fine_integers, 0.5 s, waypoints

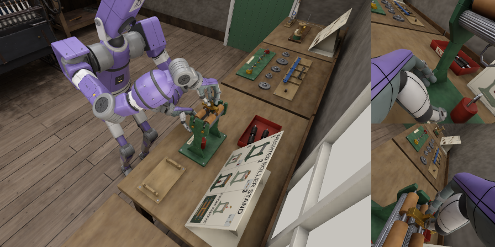R 582 113 284, 35 14 -93, -12 99 10, 4, tips 15 36 125, 22 54 126, 4 57 126, -12 49 122. L 514 112 76, 82 -6 -56, -8 -100 -1, 51, tips 15 -14 124, 21 -80 126, 4 -80 125, -13 -81 122. Base. Camera 955 -413 835, -47 49 -73, 70 72 3
58227,11304,28403,-1334,27699,1756,447,1518,3563,12470,2179,5354,12573,392,5666,12550,-1250,4907,12198,51404,11204,7554,27529,-1182,14578,5128,1528,-1365,12414,2099,-7982,12557,408,-8004,12490,-1274,-8053,12186,0,0,0

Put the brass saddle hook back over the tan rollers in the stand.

58238,11301,28479,-1338,27705,1756,0,1668,4473,12196,1992,4546,12218,403,5457,12444,-1250,4903,12199,51567,8706,7773,27444,-339,15102,5154,1532,-1347,12413,2096,-7995,12558,410,-8006,12486,-1272,-8067,12189,-2,9,1
